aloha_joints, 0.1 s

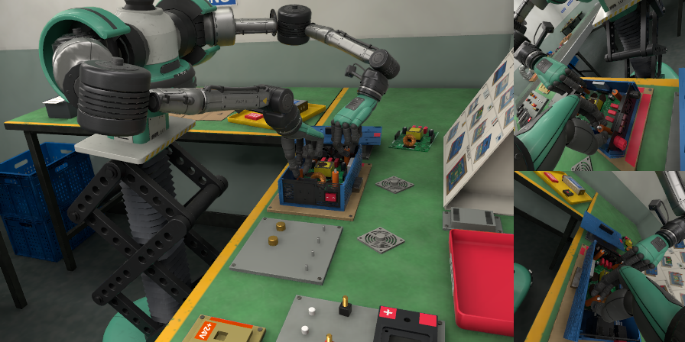R joints 96 49 -105 118 84 -40 -5, 412 -29 69, 0 0 -100, 28 96 0, 5, tips 15 36 125, 24 56 126, 6 57 126, -10 40 60, -21 39 54. L joints 95 32 -103 71 130 -80 -100, 497 109 67, 0 1 -100, 65 76 1, 6, tips 15 -34 123, 24 -55 125, 6 -54 125, -9 -40 60, -21 -39 54. Torso joints 242. Base. Camera 670 -931 492, -34 85 -41, 94 34 -8
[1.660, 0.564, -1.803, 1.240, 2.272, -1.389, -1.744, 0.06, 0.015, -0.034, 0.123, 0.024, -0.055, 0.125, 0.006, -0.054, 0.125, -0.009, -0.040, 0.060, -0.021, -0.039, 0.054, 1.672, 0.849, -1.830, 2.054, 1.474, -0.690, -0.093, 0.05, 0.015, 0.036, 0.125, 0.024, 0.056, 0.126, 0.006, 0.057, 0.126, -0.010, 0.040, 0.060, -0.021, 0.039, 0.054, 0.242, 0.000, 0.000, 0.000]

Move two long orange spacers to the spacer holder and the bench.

[1.660, 0.563, -1.803, 1.240, 2.272, -1.390, -1.743, 0.00, 0.016, -0.043, 0.121, 0.023, -0.050, 0.123, 0.006, -0.048, 0.122, -0.010, -0.040, 0.059, -0.020, -0.039, 0.053, 1.673, 0.849, -1.829, 2.055, 1.476, -0.692, -0.094, 0.00, 0.016, 0.048, 0.121, 0.023, 0.051, 0.124, 0.006, 0.052, 0.123, -0.010, 0.040, 0.059, -0.021, 0.040, 0.052, 0.242, 0.000, 0.000, 0.000]
